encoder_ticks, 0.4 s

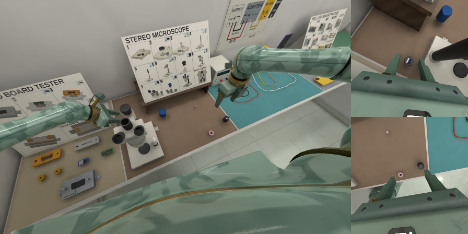R joints 95 71 -103 119 110 -93 68, 399 -338 177, 0 0 -100, 13 -99 0, 77. L joints 74 48 -97 91 103 -40 -22, 523 173 80, 24 -52 -82, -92 -39 -1, 48. Torso joints 336. Base. Camera 133 -19 605, 50 -15 -85, -28 -96 0
3132,2856,874,3397,3298,996,2826,77,2893,2594,946,3080,3216,1589,1797,48,336,0,0,2048

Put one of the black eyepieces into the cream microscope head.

3132,2856,874,3397,3298,996,2826,77,2847,2568,953,3030,3212,1618,1750,48,336,0,0,2048
